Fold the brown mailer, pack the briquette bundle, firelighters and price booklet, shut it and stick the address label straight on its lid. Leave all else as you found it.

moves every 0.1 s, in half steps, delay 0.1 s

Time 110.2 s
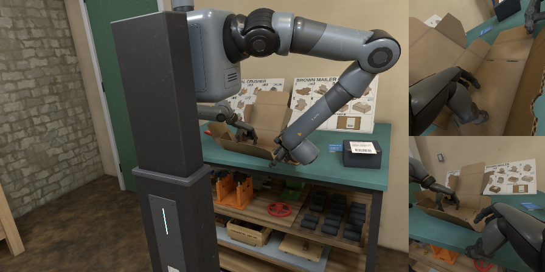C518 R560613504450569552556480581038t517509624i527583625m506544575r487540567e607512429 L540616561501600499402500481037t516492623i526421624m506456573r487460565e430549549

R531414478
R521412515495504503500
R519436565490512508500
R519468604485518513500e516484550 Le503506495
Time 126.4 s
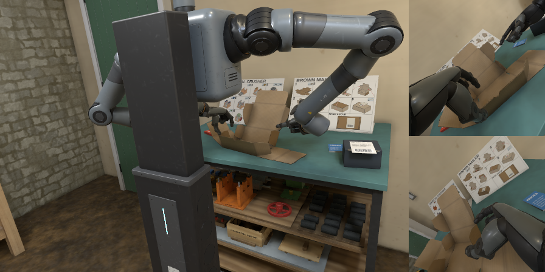C518 R577588532432527568573519565037t517510624i527583625m506544575r487540567e609502432 L514588549526594523422535448035t517489623i527419625m506456575r487460566e395548511

R499498496 L499502496
hold
hold
hold
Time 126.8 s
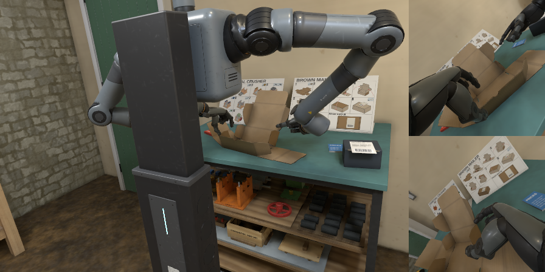C518 R577588532432527568573519565037t517510624i527583625m506544575r487540567e609502432 L514588548526594523422535448035t517489623i527419625m506456575r487460566e394548511

Lt500501500i500499500m500500501
Lt500506501i501493501m500499510r500501505
Lt500514501i501485501m500486533r500498526
Lt501516500i502479499m500456546r498471550
Lt501517498i501485498m500442537r496444548
Lt500512498i501491498m500450516r495444528
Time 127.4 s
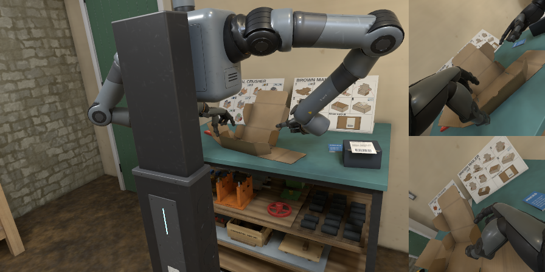C518 R577588532432527568573519565037t517510624i527583625m506544575r487540567e609502432 L514588548526594523422535448061t517501624i528403626m506443609r487457595e394548511

Lm500479502r497464506
Lt500503499i500497499m500491499r499485498
Lr499489498
hold
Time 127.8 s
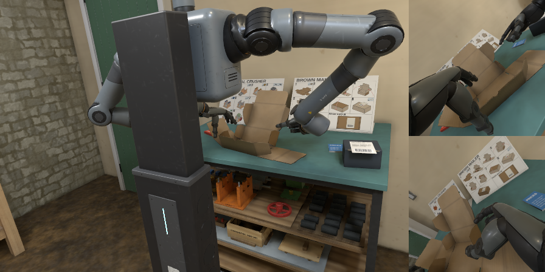C518 R577588532432527568573519565037t517510624i527583625m506544575r487540567e609502432 L514588548526594523422535448096t517512622i529395624m506396625r483400622e394548511

hold
L504510501t500488502i499505502m500506500r501507500
L507520504t500482502i499511502m500511500r501512500
L509524504t500483501i499511501m500512500r501511500
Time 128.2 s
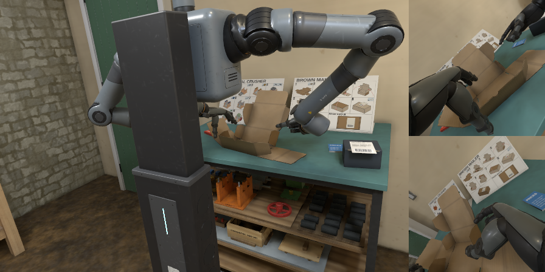C518 R577588532432527568573519565037t517510624i527583625m506544575r487540567e609502432 L514589548526594523422535448096t517510622i529395624m506395625r482395621e395548511

L507522504500502500500t500488500i499511500m500512500r501511500
L505520503t500488500i499509499m500512500r501511500
L505518503t500486500i499510500m500512500r501511500
L505514503t500491500i499511500m500512500r501511500
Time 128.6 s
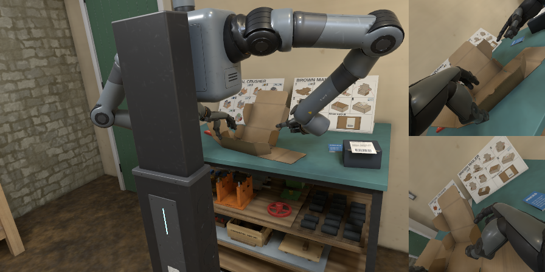C518 R577588532432527568573519565037t517510624i527583625m506544575r487540567e609502432 L516594549526594523421534449065t517491624i528410625m506410625r484411621e397550511

L505512503i499512500m500512500r501512500
L503512503t500498500i499511500m500507500r501511500
L503512503i500505500m500505500r500505500
L503512503t500498500i500504500m500503500r500503500
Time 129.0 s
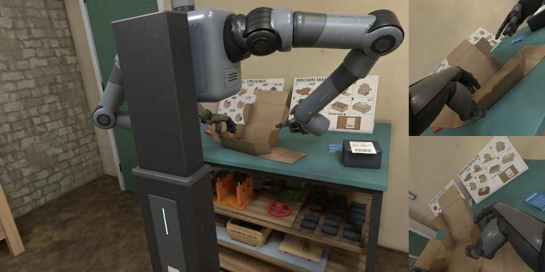C518 R577588532432527568573519565037t517510624i527583625m506544575r487540567e609502432 L517597550526594523421534449041t517482624i526424625m506425625r485425621e398551510

L503512503t500497500
L503512503i500504499
L503512505t500499500i500501500
L501512504t500499500
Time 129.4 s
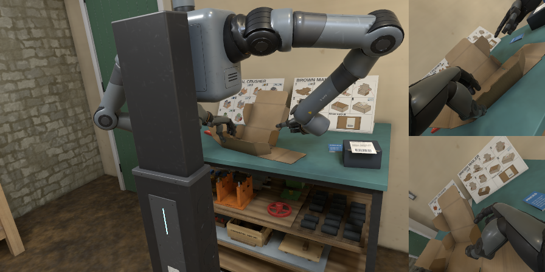C518 R577588532432527568573519565037t517510624i527583625m506544575r487540567e609502432 L518599551526594523421534449035t517479624i526428625m506427625r485428621e400552510

L503512503
L503514503e505504503
Re503496507 L503512503e505504503
L503512503e504504501
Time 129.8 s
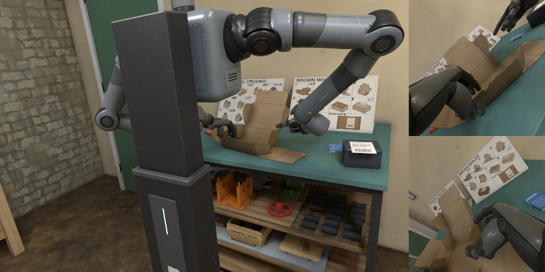C518 R577588532432527568573519565037t517510624i527583625m506544575r487540567e609502432 L518602551526594523421534449034t517479624i526428625m506428625r485428621e401553510

L503512503
L503512503
L503510503
hold
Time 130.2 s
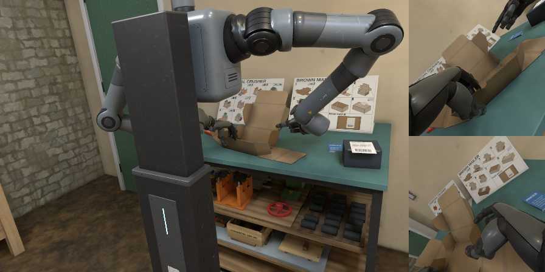C518 R577588532432527568573519565037t517510624i527583625m506544575r487540567e610501433 L519605552526594523421534449034t517478624i526428625m506428625r485428621e402554510

L500502500
hold
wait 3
L502500502
hold
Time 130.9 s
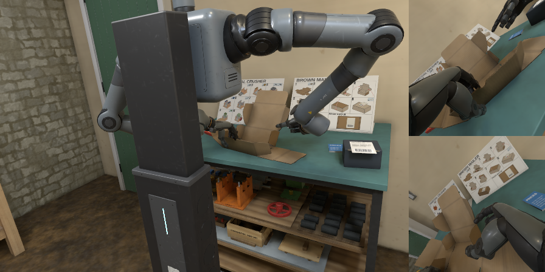C518 R577588532432527568573519565037t517510624i527583625m506544575r487540567e610501433 L519606552526594523421534449034t517478624i526428625m506428625r485428621e402554510

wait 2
Lt500495500i499506500m500505500r501506500
hold
Lt500495500i499506500m500505500r501506500
Lt499496500i499506500m500505500r501506499
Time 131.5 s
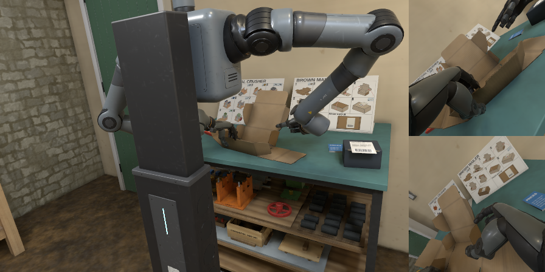C518 R577588532432527568573519565037t517510624i527583625m506544575r487540567e610501433 L520606552526594523421534449027t517475624i525432625m506431625r486432621e403554510

Lt499496500i499506500m500505500r501506500
Lt500496500i499506500m500505500r501506500
Lt500495500i499506500m500505500r500505500
Lt500495500i499506500m500505500r501506500
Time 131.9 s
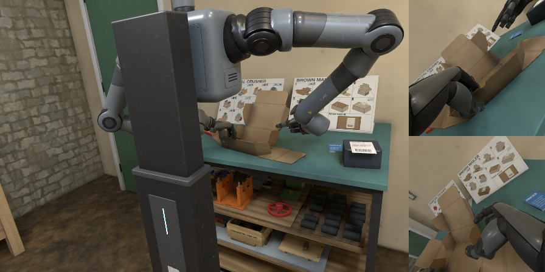C518 R577588532432527568573519565037t517510624i527583625m506544575r487540567e610501433 L520606552526594523421534449016t517470624i525439625m506437625r486439621e403554510

Lt500495500i499507500m500505500r501506500
Lt500495500i499506499m500506500r501506500
Lt500495500m500506500
Lt500499500m500506500
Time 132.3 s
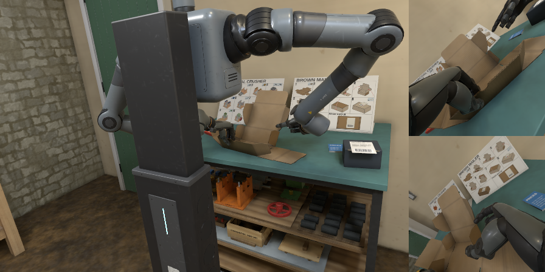C518 R577588532432527568573519565037t517510624i527583625m506544575r487540567e610501433 L520606552526594523421534449004t517465624i524446625m506443625r487446621e403554510

Lt500496498i500504498m500500499r500505500
Lt501492497i499507498m500499499
Lt501489496i499508497m500500498
L500498500m500501499
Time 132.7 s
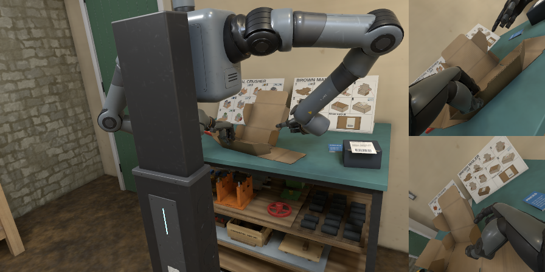C518 R577588532432527568573519565037t517510624i527583625m506544575r487540567e610501433 L520606552526594523421534449001t517464623i524447625m506447624r487451622e403554510

Li499508497r500502499
hold
hold
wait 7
L511500488500490500500
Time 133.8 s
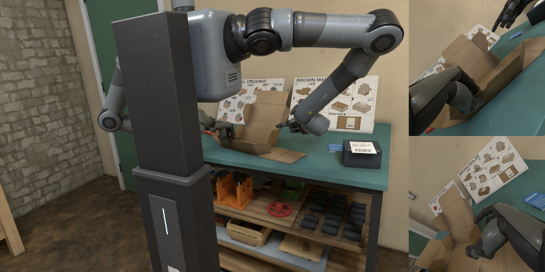C518 R577588532432527568573519565037t517510624i527583625m506544575r487540567e610501433 L520605552526594523421534449000t517463623i524447625m506447623r487452622e403554510

L521500478500480500500
L529500471500478500500
L529500471500478500500
L526498473502476500500
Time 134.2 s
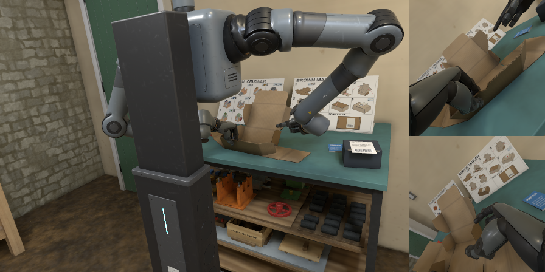C518 R577588532432527568573519565037t517510624i527583625m506544575r487540567e610501433 L524606548523594526429534439000t517463623i524447625m506447623r487451622e409558502

L523500476500478500500
L516500483500486500500
Lt502490497r500503498
hold
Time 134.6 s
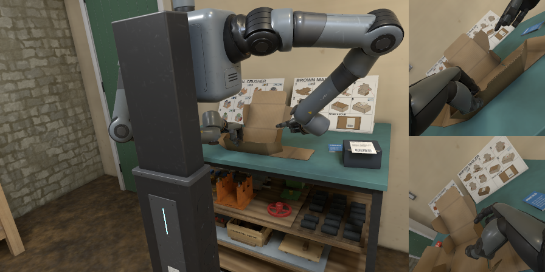C518 R577588532432527568573519565037t517510624i527583625m506544575r487540567e610501433 L528605544519594529437535430000t516463623i524447625m506447623r487451622e417562492

hold
hold
Lt501492498i500505498r500502499
Lt500497499i500502499r500501500
Lt500501500i500499500m500499500r500499500
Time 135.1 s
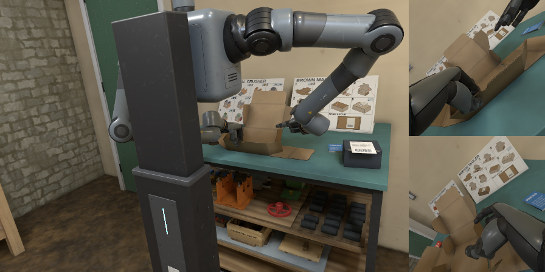C518 R577588532432527568573519565037t517510624i527583625m506544575r487540567e610501433 L528605544519594529437535430000t517464623i524447625m506447623r487451621e417562492

Lt500501500i500499500m500498500r500499500
Lt500502500i500498500m500497500r500498500
Lt500502500i500498500m500497500r500497500
Lt500506500i501493500m500494501r499493500
Lt500510500i501488500m500488501r499485500
Lt500514500i502484500m500487501r498483500
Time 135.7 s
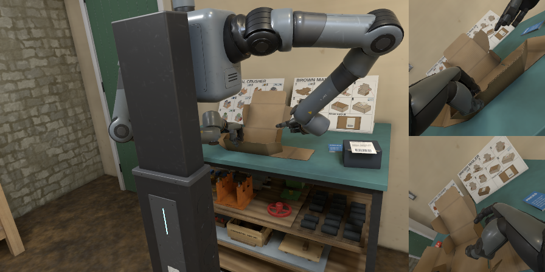C518 R577588532432527568573519565037t517510624i527583625m506544575r487540567e610501433 L528605544519594529437535430008t517468624i524444625m506443623r487447621e417562492

Lt500509500i501487500m500488501r499488500
Lr499491500
Lm500496500r499494500
hold
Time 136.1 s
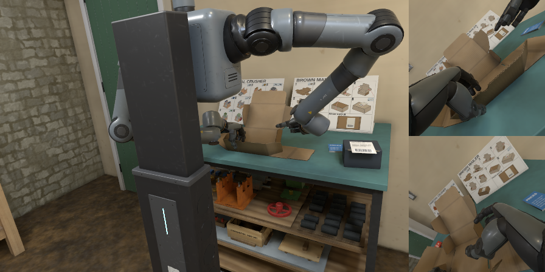C518 R577588532432527568573519565037t517510624i527583625m506544575r487540567e610501433 L528605544519594529437535430035t516479624i526428625m506429625r485430621e417562492

hold
hold
hold
L498496500
L495482495e493498503
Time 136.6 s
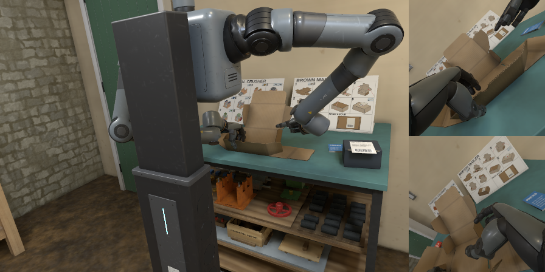C518 R577588532432527568573519565037t517510624i527583625m506544575r487540567e610501433 L528605544519594529437535430037t516480624i526427625m506427624r485426621e417562492

L492466488e490496500
L491458486
L491456486
L492456488
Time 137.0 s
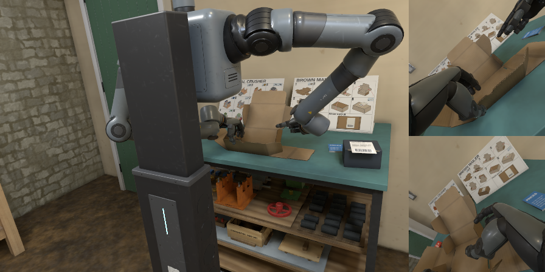C518 R577588532432527568573519565037t517510624i527583625m506544575r487540567e610501433 L526598542519594529437535430037t516480624i526427625m506427624r485426621e415561491

L492460488
L493476492
hold
L500498500
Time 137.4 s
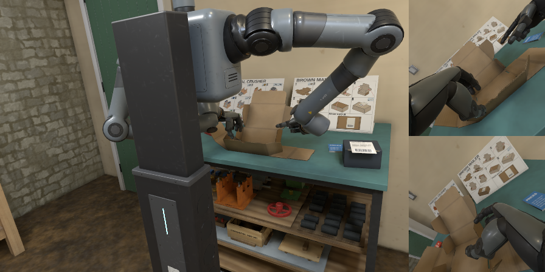C518 R577588532432527568573519565037t517510624i527583625m506544575r487540567e610501433 L525591540519594529437535430037t516480624i526427625m506427624r485426621e414560489

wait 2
Lt500503501i500495501m500504498r500501499
Lt500513502i501485502m500516488r501513494
Lt500525500i502475500m500524472r502530476
Lt500528498i502476498m500524458r502532457
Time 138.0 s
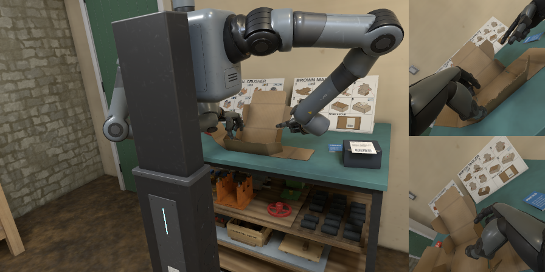C518 R577588532432527568573519565037t517510624i527583625m506544575r487540567e610501433 L525591540519594529437535430044t516488625i527416627m506438617r486434617e414560489

Lt501521497i502483497r501518459
Lm500502483r500504472
Lm500500492
Lr500500494
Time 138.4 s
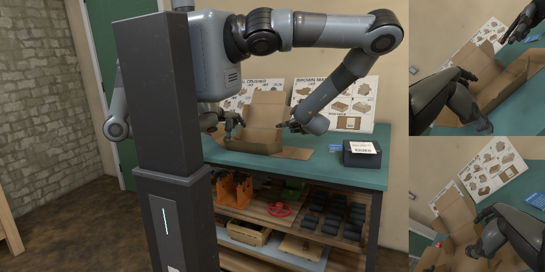C518 R577588532432527568573519565037t517510624i527583625m506544575r487540567e610501433 L525591540519594529437535430071t517512622i529395624m506456579r487460571e414560489

hold
Lt500498501
L507498514492510507500t500487502i500506501
L520494533484526517500t500482502i499511501e522516570
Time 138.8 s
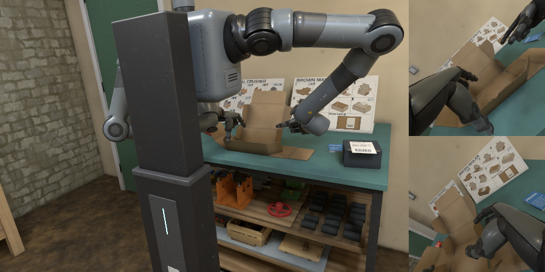C518 R577588532432527568573519565037t517510624i527583625m506544575r487540567e610501433 L525591540519594529436534431070t517512622i529395624m506456575r487460567e414560489

L530490543479536522500i499511501e533518605
L531490547477538524500t500489500i499512500
L531492546475540523500t500495500i499512500
L532494542477542522500t499494500i499511500
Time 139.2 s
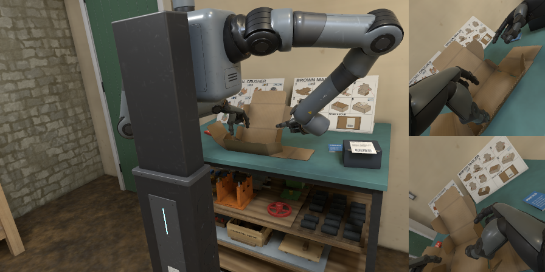C518 R577588532432527568573519565037t517510624i527583625m506544575r487540567e610501433 L531590549508599510417513446044t517493624i527410625m506456575r487460567e420563508

L533508538484542517500t500493499i500502500m500500499r500500499
L531526535490544508500t500499500i500501500m500500499
L526550530495538503500t500501500i500503500
L520572521498524500500t500498500i499508499m500500499r500500499
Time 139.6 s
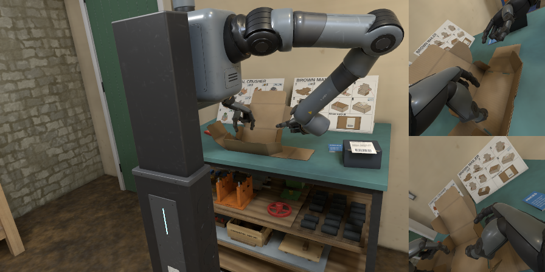C518 R577588532432527568573519565037t517510624i527583625m506544575r487540567e610501433 L537593557499600500403499475036t517488624i527416625m506456574r487460566e429560530

L510578508498510500500t500501500i500501500m500500501r500500501
L504568501t500495500i500504500m500500499r500500499
L503556497500500498500t500501500i500497500m500500501r500500501
L500548498
